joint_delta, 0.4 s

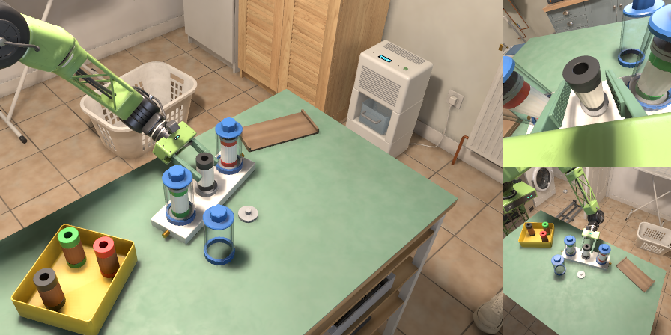R joints -10 53 92 -86 65 -38, 1008 -52 104, 34 -85 -39, -93 -38 1, 62. Torso joints 658. Base. Camera 520 -896 1054, 43 58 -69, 82 -58 3

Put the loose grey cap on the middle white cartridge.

R471459502567510394473 B500500500
